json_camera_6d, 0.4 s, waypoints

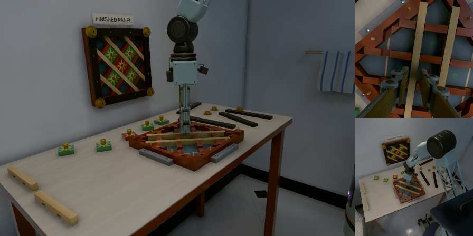R 28 28 934, 3 96 29, 7 29 -95, 25. Base. Camera 359, -3 -96 -29
{"arm": {"position": [0.028, 0.028, 0.934], "rotation": [0.997, -0.046, 0.055, 0.066, 0.293, -0.954], "gripper": 0.025}, "base": [0.000, 0.000, 0.000]}

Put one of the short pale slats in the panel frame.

{"arm": {"position": [-0.014, 0.000, 0.870], "rotation": [0.999, -0.020, -0.030, -0.023, 0.290, -0.957], "gripper": 0.028}, "base": [0.000, 0.000, 0.000]}
